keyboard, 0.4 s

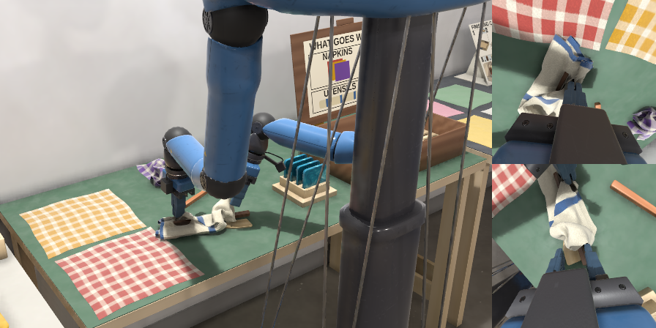R -40 795 1487, -35 93 -5, -16 -1 99, 40. L -198 831 1474, -6 100 8, -59 -10 80, 2. Base. Camera 1678, 0 42 91, 100 1 0

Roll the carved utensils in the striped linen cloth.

R> d22 w17 i1 q6 l7
